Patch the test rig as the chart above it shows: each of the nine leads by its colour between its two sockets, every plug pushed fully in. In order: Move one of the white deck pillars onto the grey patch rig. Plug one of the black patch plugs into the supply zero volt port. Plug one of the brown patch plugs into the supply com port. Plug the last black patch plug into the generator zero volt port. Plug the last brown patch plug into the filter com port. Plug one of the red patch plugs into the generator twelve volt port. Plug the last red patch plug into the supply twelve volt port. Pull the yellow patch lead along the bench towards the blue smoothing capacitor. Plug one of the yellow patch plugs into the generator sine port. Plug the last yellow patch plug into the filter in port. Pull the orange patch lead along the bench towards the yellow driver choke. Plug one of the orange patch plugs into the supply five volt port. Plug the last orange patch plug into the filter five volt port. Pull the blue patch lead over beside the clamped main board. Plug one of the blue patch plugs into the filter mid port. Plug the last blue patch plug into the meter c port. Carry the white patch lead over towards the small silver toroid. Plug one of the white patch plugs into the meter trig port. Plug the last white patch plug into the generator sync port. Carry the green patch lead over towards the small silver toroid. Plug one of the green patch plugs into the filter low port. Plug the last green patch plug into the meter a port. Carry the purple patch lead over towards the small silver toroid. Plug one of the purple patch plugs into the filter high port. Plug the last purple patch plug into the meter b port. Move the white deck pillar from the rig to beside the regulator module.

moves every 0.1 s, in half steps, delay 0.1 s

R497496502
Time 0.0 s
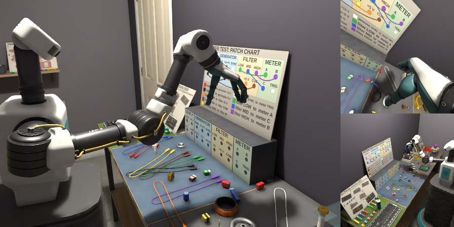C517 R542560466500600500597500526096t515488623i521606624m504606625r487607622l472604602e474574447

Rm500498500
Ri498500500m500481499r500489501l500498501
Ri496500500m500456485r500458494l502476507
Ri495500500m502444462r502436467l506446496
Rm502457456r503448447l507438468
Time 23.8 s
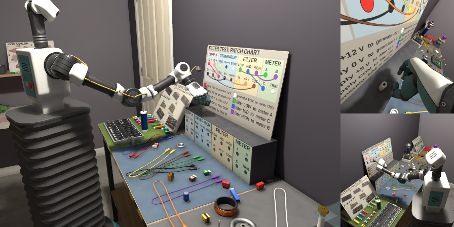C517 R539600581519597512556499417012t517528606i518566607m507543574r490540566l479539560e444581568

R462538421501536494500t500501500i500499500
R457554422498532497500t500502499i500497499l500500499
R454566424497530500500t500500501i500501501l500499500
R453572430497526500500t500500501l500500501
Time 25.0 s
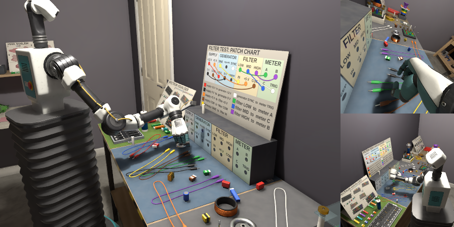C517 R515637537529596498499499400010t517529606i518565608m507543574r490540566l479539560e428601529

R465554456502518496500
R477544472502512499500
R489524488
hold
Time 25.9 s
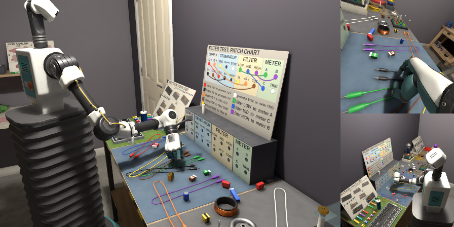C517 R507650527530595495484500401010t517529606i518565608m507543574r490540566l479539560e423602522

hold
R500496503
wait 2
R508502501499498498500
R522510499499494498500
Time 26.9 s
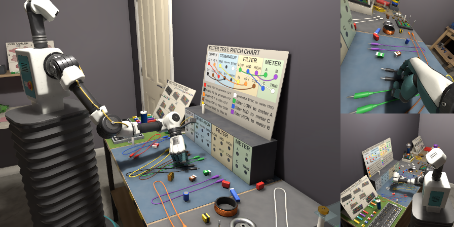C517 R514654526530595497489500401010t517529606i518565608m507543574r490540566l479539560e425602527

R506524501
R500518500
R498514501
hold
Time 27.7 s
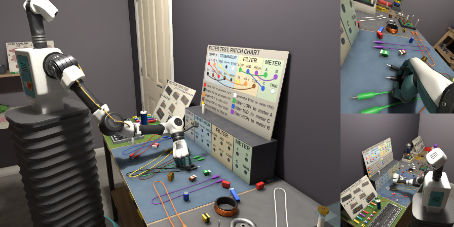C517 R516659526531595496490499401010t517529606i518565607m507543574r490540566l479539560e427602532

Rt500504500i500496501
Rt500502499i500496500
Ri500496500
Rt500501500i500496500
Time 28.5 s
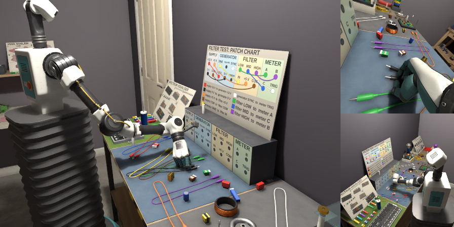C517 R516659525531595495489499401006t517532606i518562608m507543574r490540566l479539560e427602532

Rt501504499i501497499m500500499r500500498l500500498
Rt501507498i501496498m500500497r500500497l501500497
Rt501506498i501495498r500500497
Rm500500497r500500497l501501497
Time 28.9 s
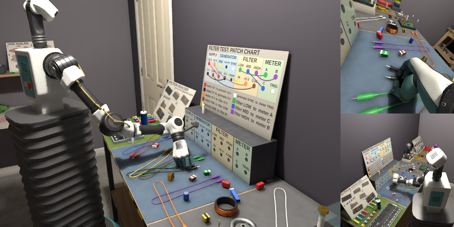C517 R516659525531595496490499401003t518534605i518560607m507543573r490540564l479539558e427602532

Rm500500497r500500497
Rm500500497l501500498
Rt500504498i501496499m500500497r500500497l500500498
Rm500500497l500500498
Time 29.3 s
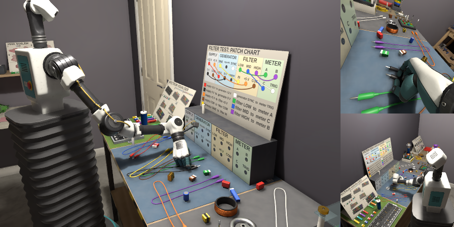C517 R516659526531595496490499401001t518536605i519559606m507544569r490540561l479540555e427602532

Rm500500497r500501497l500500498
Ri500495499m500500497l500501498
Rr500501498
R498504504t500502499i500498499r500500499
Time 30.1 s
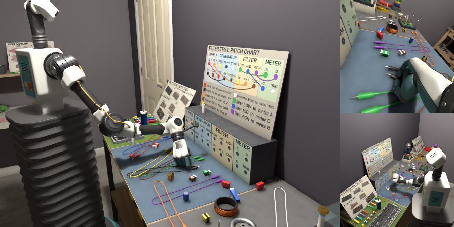C517 R516659526531595496490499401001t518536605i518560606m507543566r490540558l478540553e427602532

R497494502503522500500t499493501i499507501m500500505l500500503
R497496502503534500500t499495500i499504501m500500506r500501504
R497498502501538502500m499500506r500500504
R500500503500540500500r500499503l500500502
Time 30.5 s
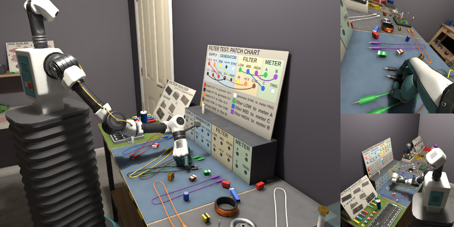C517 R516658526531595493477500403013t517528606i517567607m507543570r491540561l478540555e430601536

R500498503500540500500r500500502
R497496502500532500500m500500501r500500502
Rr500501502l501499503
hold
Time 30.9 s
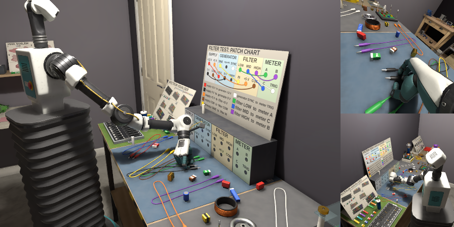C517 R517659526527595486453500412014t517527606i517568607m506543574r491540564l478540557e437595546

Rl501500501
Rl500501500
hold
R497496500500502500500
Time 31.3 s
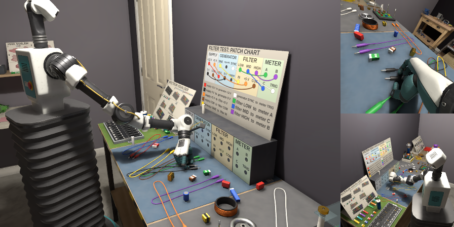C517 R516659526527595485452500413014t517527606i517568607m506543574r491540566l479539559e437594547

hold
Rl500499500
R496498501
hold
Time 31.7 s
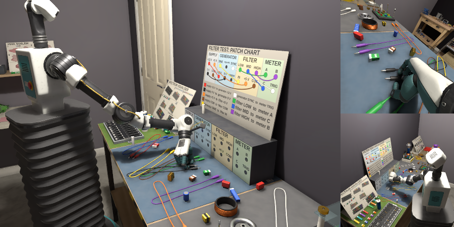C517 R516659526527595485451500413014t517527606i517568607m506543574r491540566l479539559e438594547

R496500501498500501500
R496500501
R496502501
R496502501
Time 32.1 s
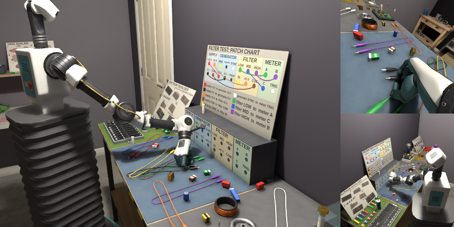C517 R516659526526595484451499413014t517527606i517568607m506543574r491540566l478539559e438593549

R497496500
Rt500499501i500500501
hold
R496496501
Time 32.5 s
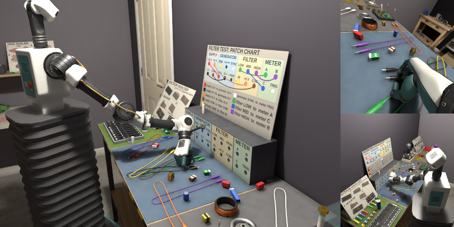C517 R516659526526595485451500413014t517527606i517568607m506543574r491540566l478539559e439593549

Rt500499501
hold
hold
R496498498500488497500
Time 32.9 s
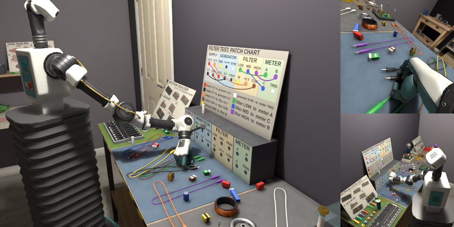C517 R516659526526595484451499413014t517526606i517568608m506543574r491540566l478539559e438593549

R495498494500478497500
R492498493500472500500
R495498496500474500500i500500499
R496502498500482500500t499500500
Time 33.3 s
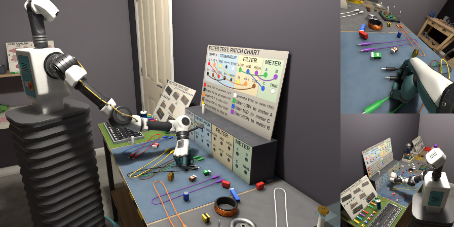C517 R516659526529595488461500408015t518526607i517568608m506543574r491540566l478539559e434598542

R497504500
Rt498500500
R497504500
R496504498
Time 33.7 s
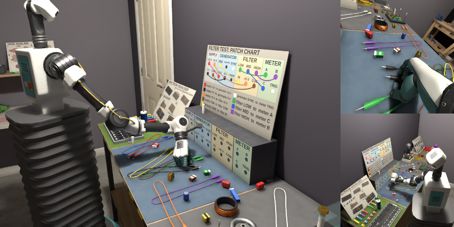C517 R516659526530595491469500405015t518526606i517568607m506543574r491540566l478539559e432599539

Ri499500501
hold
Rt497500501
Rt498503501i500497501
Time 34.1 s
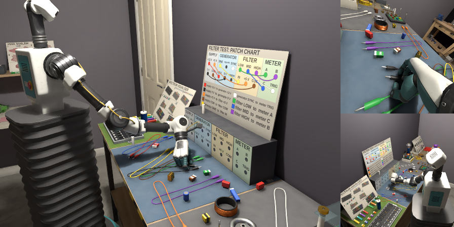C517 R516659526530595491469501405015t518526606i517567607m506543574r491540566l478539559e432599539

Rt499505500i500495500
Rt500505500
Ri501495500
Ri501495500
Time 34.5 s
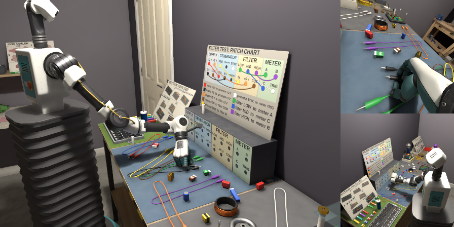C517 R516659525530595491469501405010t518529606i518564608m506543574r491540566l478539559e432599539

Rt500502500
Rt499497500i500495500
Ri500495500
hold
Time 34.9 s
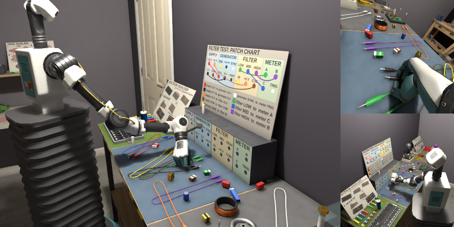C517 R516659525530595490468500405007t518530606i518560608m506543574r491540566l478539559e432599539

Ri500495500
hold
Ri501495500
Ri501495500
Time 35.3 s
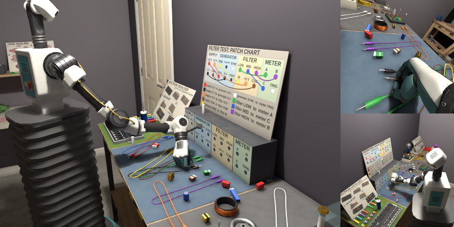C517 R516659525530595490468500405007t518528606i519556608m506543574r491540566l478539559e432599539

hold
Ri500496500
Rt500502500i500499499
Rt500504499i500496498m500500498r499500498l501501498
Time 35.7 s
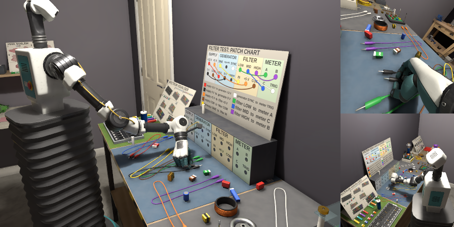C517 R516659525530595490468500405006t518528606i519553608m506543574r491540566l478539559e432599539

Rt500507499i501495497m500500497r499500497
Rt500506498i501494497m500500497l501501497
Rt500505498i501493497m500500497r500500497
Rt499505498m500500497r500500497l500500498
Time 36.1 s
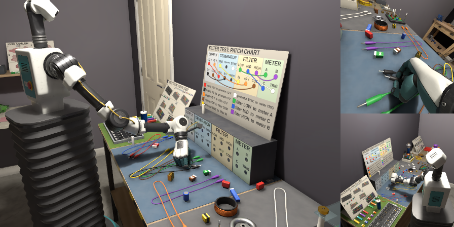C517 R516659525530595490469500405002t518532606i519554608m506543571r490540563l479540557e432599539

Rm500500497l500500498
Ri502492496m500500497r500500497l500500498
hold
Rt500505497i502491496m500500497r500501497l500501498
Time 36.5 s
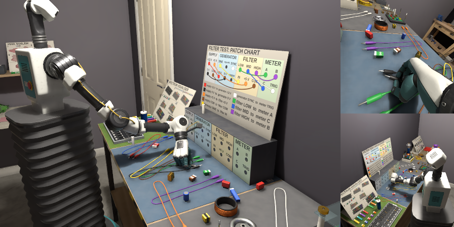C517 R516659525530595490469500405001t519533607i519554608m506543568r490540560l479540555e432599539

hold
Rm500500497r500501498l500501498
hold
hold
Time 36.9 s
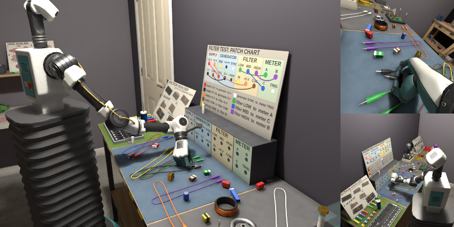C517 R516659526530595490469500405001t519533607i522554609m506543565r490541557l478541552e432599539

Ri498490495m500501499r500501499l500501499
R497500500t499509495i499487492m500501500l501500500
R496492501500500500500t501516491i502481487r500501500
R494484502t501519488i505479485
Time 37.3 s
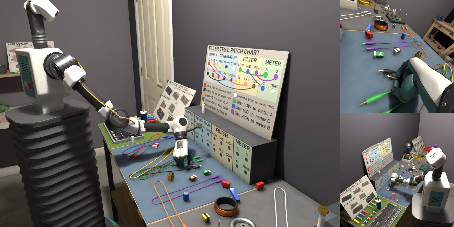C517 R516659525530595490469500405001t519533607i519554608m506544563r490542556l478542551e432599539

R496474501m500501500
R498462507t500516490i504482487m500501499r499501499l500501499
R495446521502496499500t500511493i503485491m500501498
R490438540504490499500t500508495i503488493
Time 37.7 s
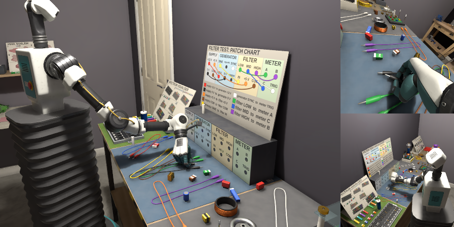C517 R516655526530595491469500405001t519533607i519553609m506545563r490542557l479541552e431599537

R480436564506482501500t500510494i503487492
R471442581510476503500t500512493i503485490m500500501
R463450592510474503500t500514492i504483489
R459460593511472502500t500516490i504481487
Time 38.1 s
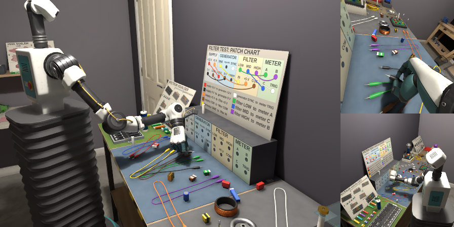C517 R513644538530595498479504402001t519533607i519554609m506545562r489543556l478542551e428601534

R455470593513472500500t501518489i505480486
R453478594513472500500t501519487i505479483
R451486596513472500500
R453492597516472501500t501518488i505480485
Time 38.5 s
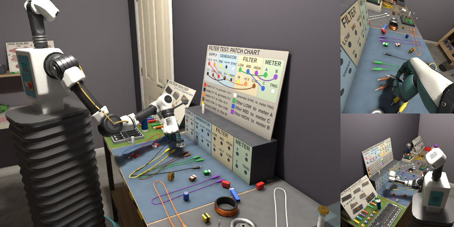C517 R504638556529595511498512401001t519533607i519553609m506545563r489543556l478542551e422606538

R454498596516474501500t500514492i503483489m500500499r500501499
R457500597516474501500t500509494i503487492l500500499
R457498599516474501500
R457492597516472501500
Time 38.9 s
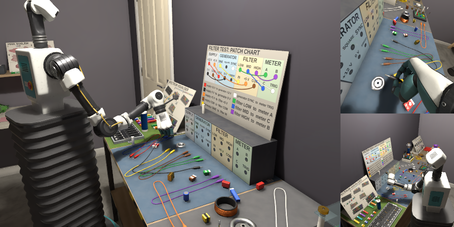C517 R495637576525593526516522404001t519533607i519553609m506545562r490543555l478542551e414611547

R457490594516474501500m500500501l500500501
R462488580513476500500
R470488564510482500500
R479490543507488502500
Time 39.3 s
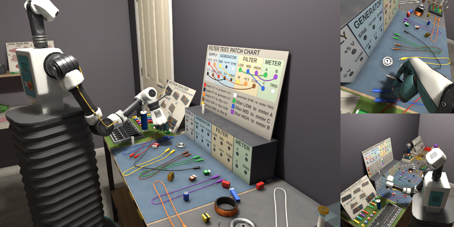C517 R487636595518590539533531411001t519533607i519553609m506545562r490544555l477542551e407613558

R488492521504494502500
hold
R497498500
hold
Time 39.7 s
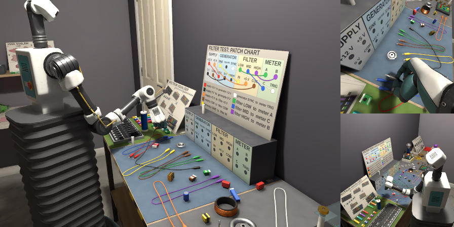C517 R484635601515589542537535414001t519533607i519553609m506545563r490544555l477542551e405614562

hold
hold
R516506508
R537516517
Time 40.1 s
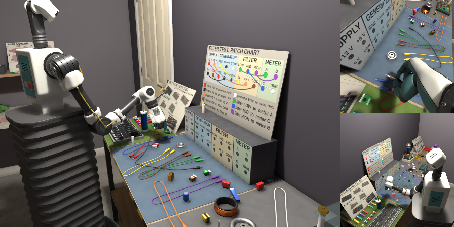C517 R484635601515589542537535414001t519533607i519553609m506545563r490544555l477542551e405614562

R563520528499500498500
R578520535t499511493i503486490r500499501
R575534534t500513492i504484489
R560548528t500515491i504482488
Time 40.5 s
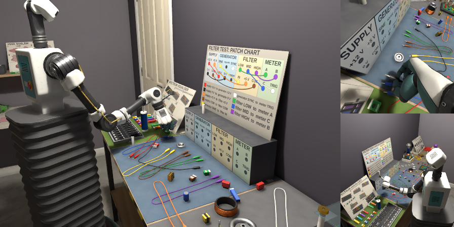C517 R495639605515589542538534414001t519533607i519553609m506545563r490544555l477542551e412609566

R543546521t501517489i505481486
R533530515t501519488i505479484
R519512509t501519487
hold
